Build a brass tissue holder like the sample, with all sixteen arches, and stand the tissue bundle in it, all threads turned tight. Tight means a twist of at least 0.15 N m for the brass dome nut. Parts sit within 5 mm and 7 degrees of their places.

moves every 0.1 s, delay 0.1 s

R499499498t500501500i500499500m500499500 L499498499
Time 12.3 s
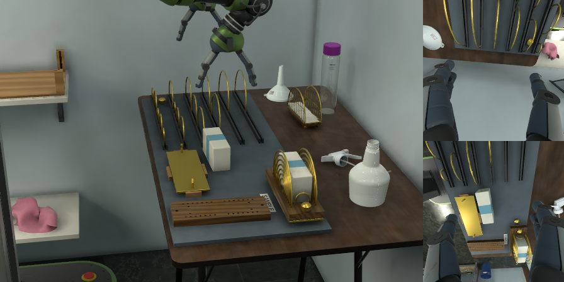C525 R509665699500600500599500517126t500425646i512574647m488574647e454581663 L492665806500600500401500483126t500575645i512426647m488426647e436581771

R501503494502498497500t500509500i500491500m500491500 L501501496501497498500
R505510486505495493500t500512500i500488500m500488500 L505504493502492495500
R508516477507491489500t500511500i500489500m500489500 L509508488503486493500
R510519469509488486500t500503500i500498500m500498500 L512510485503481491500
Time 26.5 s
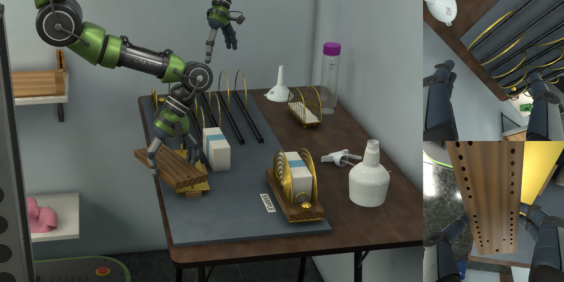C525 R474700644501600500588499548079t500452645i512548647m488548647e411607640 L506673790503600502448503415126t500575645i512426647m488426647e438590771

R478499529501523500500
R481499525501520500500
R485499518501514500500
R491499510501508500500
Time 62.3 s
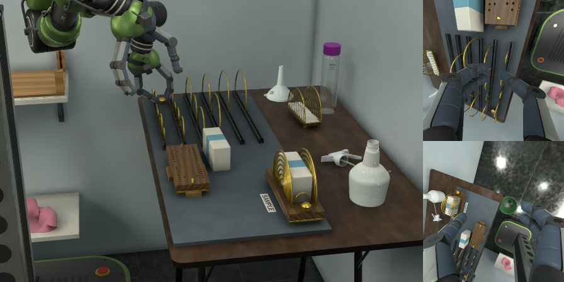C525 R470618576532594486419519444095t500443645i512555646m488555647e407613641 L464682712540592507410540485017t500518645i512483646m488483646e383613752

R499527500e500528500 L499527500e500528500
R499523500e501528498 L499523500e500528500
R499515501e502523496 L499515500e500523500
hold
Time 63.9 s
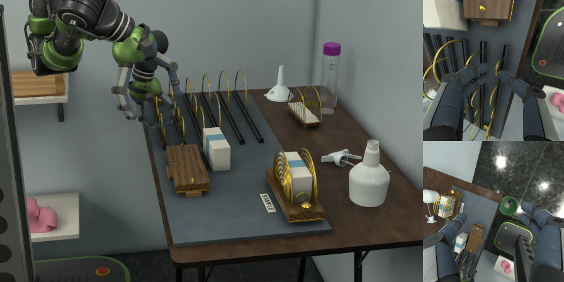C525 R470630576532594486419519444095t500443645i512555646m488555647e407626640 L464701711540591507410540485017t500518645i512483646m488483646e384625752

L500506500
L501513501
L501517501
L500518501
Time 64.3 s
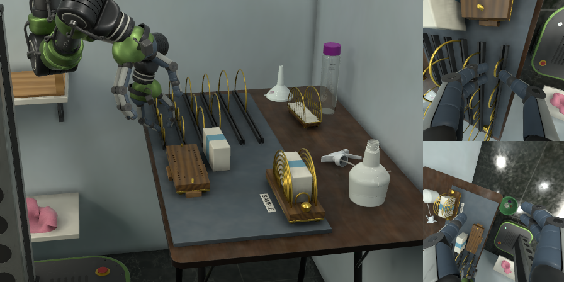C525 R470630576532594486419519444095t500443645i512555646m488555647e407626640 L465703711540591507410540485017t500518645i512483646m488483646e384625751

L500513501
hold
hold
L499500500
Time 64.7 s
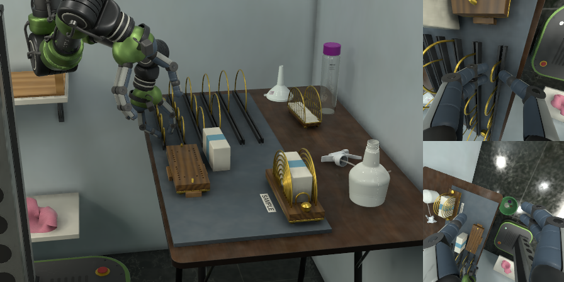C525 R470630576532594486419519444095t500443645i512555646m488555647e407626640 L465707712540592507410540485017t500518645i512483646m488483646e386625751

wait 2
Lt500496500i500505500m500505500
hold
Lt500496500i500505500m500505500
Lt500496500i500505500m500505500
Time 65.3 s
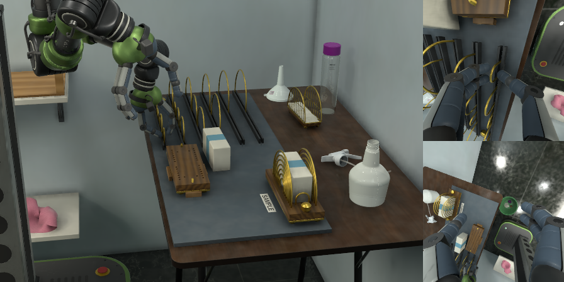C525 R470630576532594486419519444095t500443645i512555646m488555647e407626640 L465707712540591507410540485010t500515645i512487647m488487647e386625751

Lt500496500i500505500m500505500
Lt500496500i500505500m500505500
Lt500496500i500505500m500505500
Lt500496500i500504500m500504500
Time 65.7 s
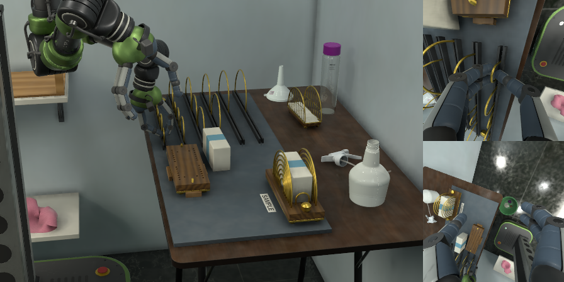C525 R470630576532594486419519444095t500443645i512555646m488555647e407626640 L465707712540591507410540485001t500510645i512492647m488492647e386625751

L499496501t500496500
L499491501t500498499i500502499m500503499
L501483498500500499500t500499499i500502499
L503474493t500498499i500503499m500504499
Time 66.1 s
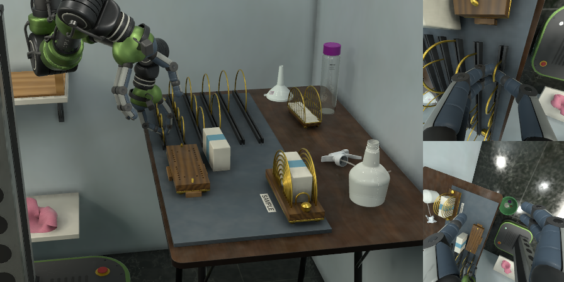C525 R470630576532594486419519444095t500443645i512555646m488555647e407626640 L465706712540591507410540485000t500507645i512495647m488495647e385625751

L508468484501500497500i500503499m500503499
L515467472501500495500
L522472459501500493500
L528478447501500491500
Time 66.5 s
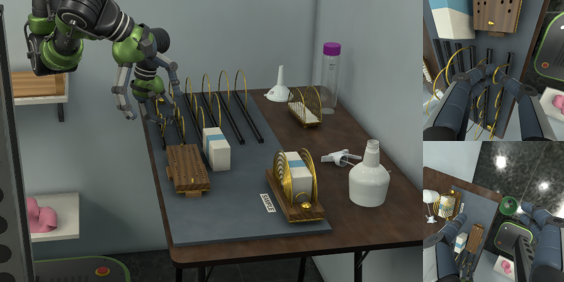C525 R470630576532594486419519444095t500443645i512555646m488555647e407626640 L468696706543590508411544485000t500507645i512497646m488497646e387625750

R499500500 L532484441501500490500
L534487437501500489500
L534490436501500489500
L534493436501500489500
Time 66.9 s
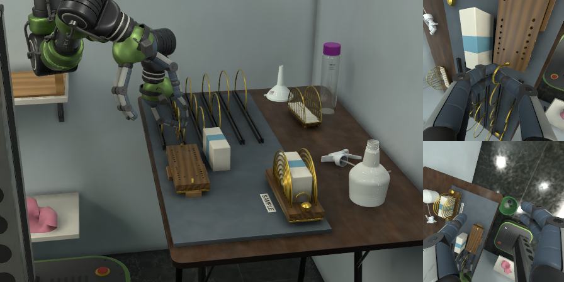C525 R470630576532594486419519444095t500443645i512555646m488555647e407626640 L480691687553584509417554486000t500507645i512497646m488497646e398625742

L531500441501501490500
L526509451501501491500
L518516466
L509519481
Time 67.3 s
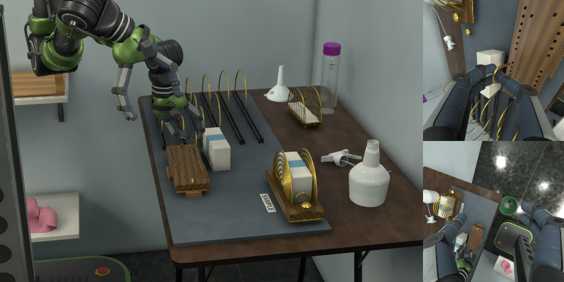C525 R470630575532594486419519444095t500443645i512555646m488555647e407626640 L491692669562578511423563488000t500507645i512497646m488497646e410621727

L503516492
L500510498499500499500
hold
hold
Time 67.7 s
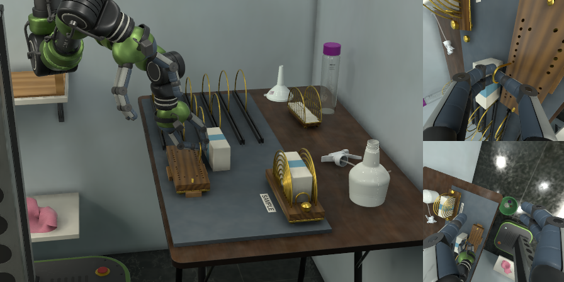C525 R470630576532594486419519444095t500443645i512555646m488555647e407626640 L492697665563577511424564488000t500507645i512497646m488497646e414618722

hold
hold
hold
hold
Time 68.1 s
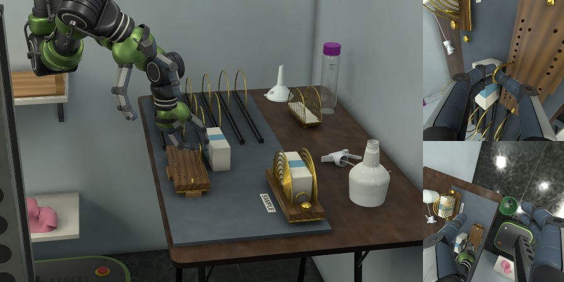C525 R470630576532594486419519444095t500443645i512555646m488555647e407626640 L492697665563577511424564487000t500507645i512497646m488497646e414618722

hold
L498499500499501500500
hold
L498500499
L498504500499500500500
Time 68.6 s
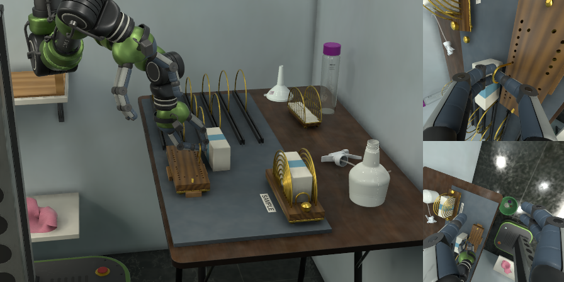C525 R470630576532594486419519444095t500443645i512555646m488555647e407626640 L492697665563577510424564488000t500507645i512497646m488497646e413619723

L498508500
L499511500
L499511501
L499508501
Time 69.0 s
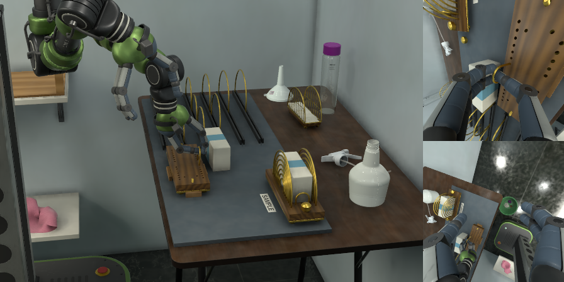C525 R470630576532594486419519444095t500443645i512555646m488555647e407626640 L492700665563577509424564487000t500507645i512497646m488497646e414618722

hold
hold
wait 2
Lt500501500i500498500m500498500
Lt500508500i500491500m500491500
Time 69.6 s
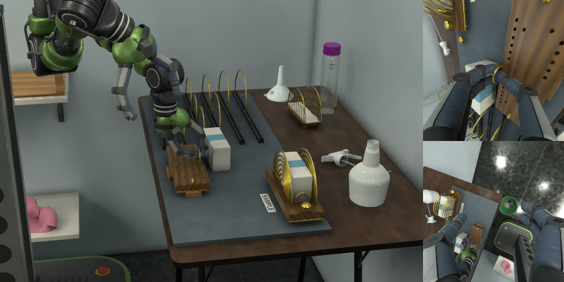C525 R470630576532594486419519444095t500443645i512555646m488555647e407626640 L492701665563577509424564487000t500507645i512497646m488497646e414618722

Lt500512500i500486500m500486500
hold
Lt500506501
hold
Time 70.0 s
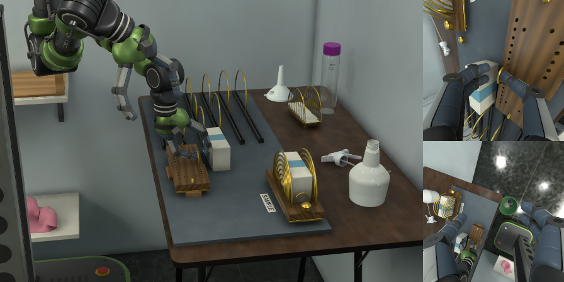C525 R470630576532594486419519444095t500443645i512555646m488555647e407626640 L492701665563577509424564487016t500518645i512484646m488484646e414618722

hold
Lm500499500
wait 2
L493492500t500499499i500501500m500501500
L487483500
L485470507t500499500
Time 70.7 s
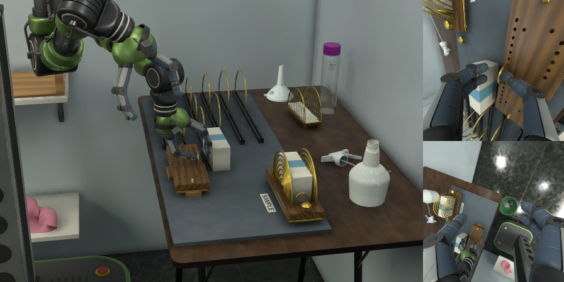C525 R470630576532594486419519444095t500443645i512555646m488555647e407626640 L492701665563577509424564487020t500519646i512482646m488482646e414618722

L486463517500500501500
L485467536500500503500
L482479553500500505500
L478491565500500506500
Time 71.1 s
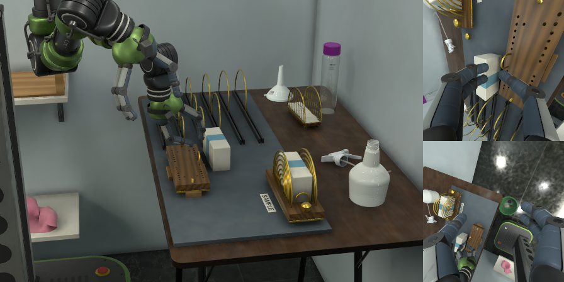C525 R470630576532594486419519444095t500443645i512555646m488555647e407626640 L487691669562578509423563487018t500518646i512483646m488483646e408621729

L476497570499500506500
L476500571500499506500
L476502571500499506500
L476502570500499506500
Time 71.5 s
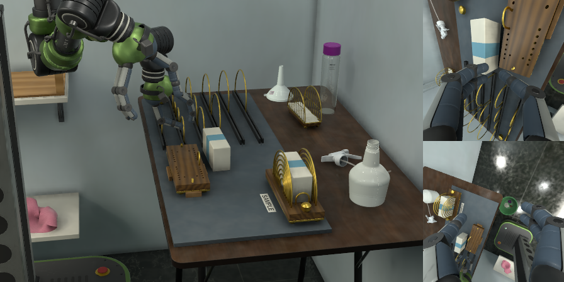C525 R470630576532594486419519444095t500443645i512555646m488555647e407626640 L480689690557582508419557486018t500518646i512483646m488483646e396625743

L476503571500500506500
L475502571500500506500
L475503571500500506500
L475503571500499507500
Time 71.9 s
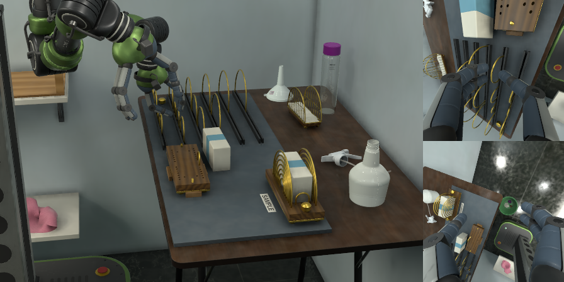C525 R470630576532594486419519444095t500443645i512555646m488555647e407626640 L471690713551586507415551486018t500518646i512483646m488483646e382625752

L476503570500499507500
L476506569500499506500
L478512566500499506500
L483526551
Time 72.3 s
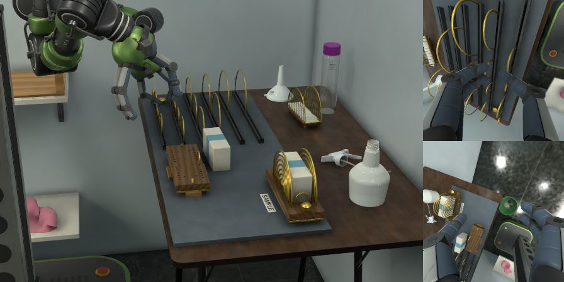C525 R470630576532594486419519444095t500443645i512555646m488555647e407626640 L463691736544590507412544485018t500518646i512483646m488483646e370624753

L489538533501500503500
L494542516
L497537507
L499524503
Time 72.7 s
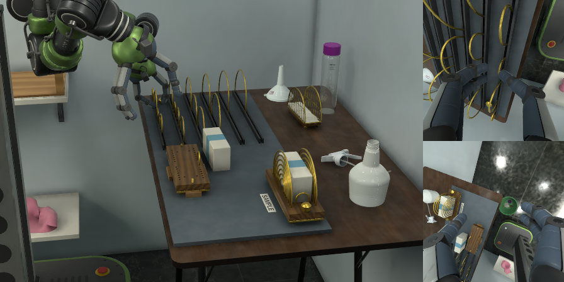C525 R470630576532594486419519444095t500443645i512555646m488555647e407626640 L458701749540591506410541485018t500518646i512483646m488483646e368623749

hold
hold
hold
L499500500
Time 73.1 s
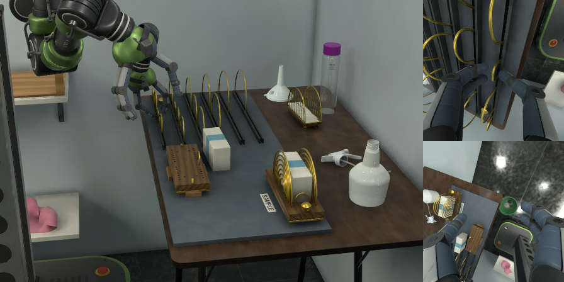C525 R470630576532594486419519444095t500443645i512555646m488555647e407626640 L458707749540591507410541485018t500518646i512483646m488483646e369623749

hold
L499500499t500495500i500504500m500504500
L500500498
L500500497t500494500i500504500m500505500
Lt500494500i500504500m500505500
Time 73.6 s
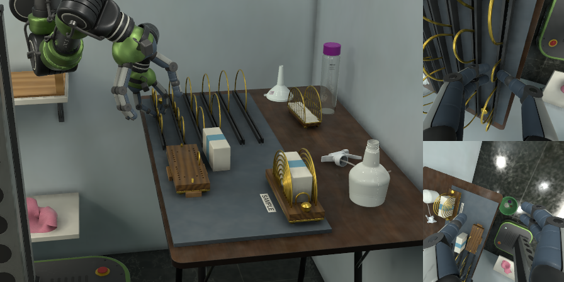C525 R470630576532594486419519444095t500443645i512555646m488555647e407626640 L458707749540591507410541485011t500514646i512486646m488486646e369623749

Lt500495500i500504500m500505500
Lt500494500i500504500m500505500
Li500504500m500505500
Li500504500m500505500
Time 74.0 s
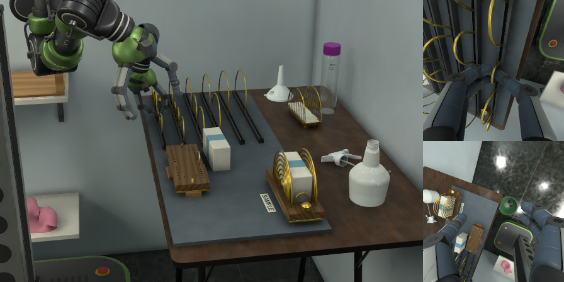C525 R470630576532594486419519444095t500443645i512555646m488555647e407626640 L458707748540591507410541485000t500507646i512491646m488492647e369623749

L499497501i500504500
L499492501t500497499i500501500m500501499
L499483500t500495498i500501499m500502499
L500472498i500501499m500503499
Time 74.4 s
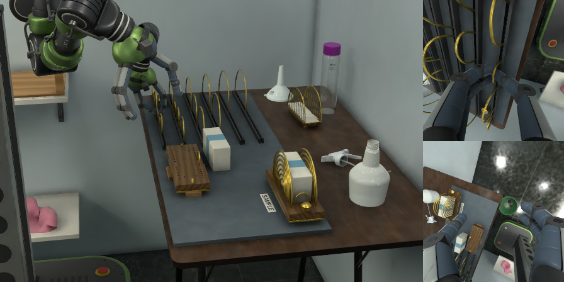C525 R470630576532594486419519444095t500443645i512555646m488555647e407626640 L458706749540591507410541485000t500505646i512493647m488494647e369623749

L501464492500500499500
L503460482500500498500
L506465468500500497500t500498499
L508473453500500496500
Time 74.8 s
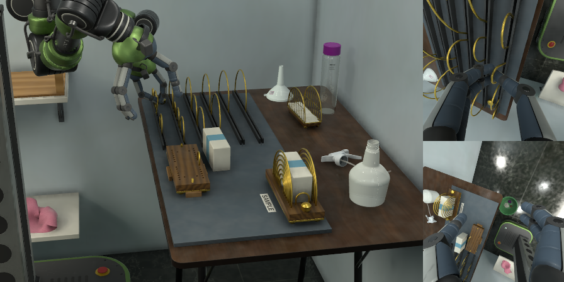C525 R470630576532594486419519444095t500443645i512555646m488555647e407626640 L459695745541591507410542485000t500504645i512493646m488495647e367623750

L511482442500500495500
L512488436500500494500
L512492433500500494500
L512495432500500494500
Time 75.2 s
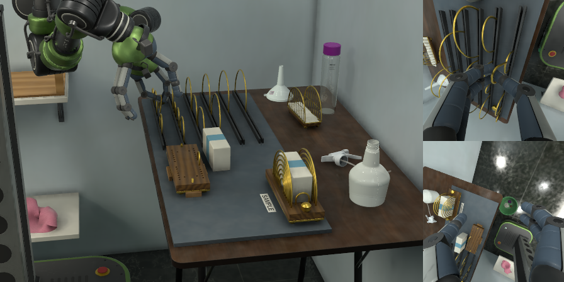C525 R470630576532594486419519444095t500443645i512555646m488555647e407626640 L463689727546588508413547485000t500504645i512493646m488495647e371624755

L512496432500500494500
L512496432500500493500
L512496432500501493500
L512496432500501494500
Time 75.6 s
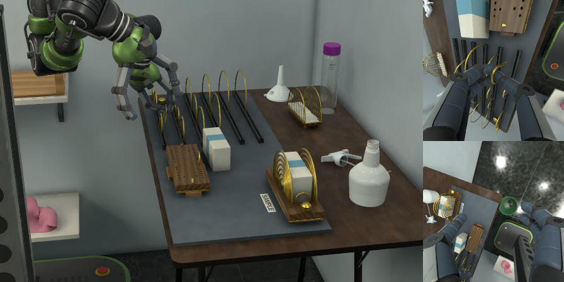C525 R470630576532594486419519444095t500443645i512555646m488555647e407626640 L468687705552585510417553486000t500504645i512493646m488495647e382625753

L512496433500501494500
L512496433500500494500
L511499434500500494500
L511504436500500494500
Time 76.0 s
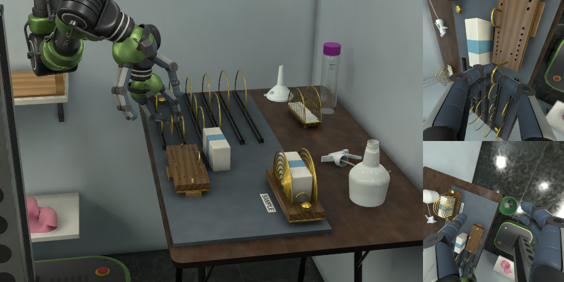C525 R470630576532594486419519444095t500443645i512555646m488555647e407626640 L473686683558581510421559487000t500504645i512493646m488495647e394625744

L509512445500500495500
L507521456500500496500
L504525471
L501524485
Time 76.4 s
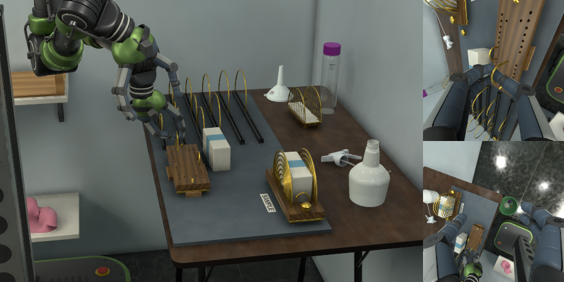C525 R470630575532594486419519444095t500443645i512555646m488555647e407626640 L477691666563577512424564487000t500504645i512493646m488495647e403623731

L499518495
L499510500
hold
hold
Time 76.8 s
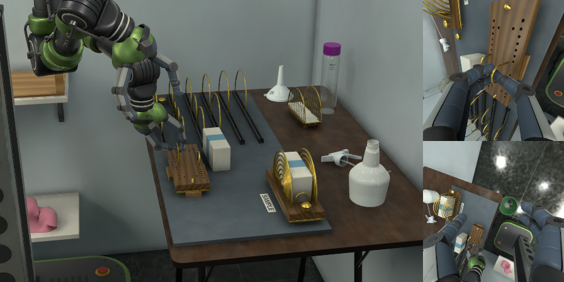C525 R470630576532594486419519444095t500443645i512555646m488555647e407626640 L477697663563577511424564487000t500504645i512493646m488495647e406621726

hold
hold
hold
hold
